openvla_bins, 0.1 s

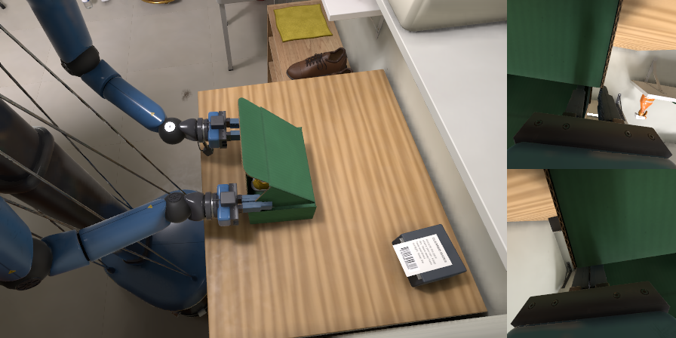R 34 84 806, 100 -5 7, -7 -88 47, 6. L -3 -113 911, 100 -3 6, -6 -89 46, 27. Base. Camera 868, -4 -48 -88

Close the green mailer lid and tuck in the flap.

128 129 128 127 127 126 1 121 121 127 135 123 133 73 128 128 128
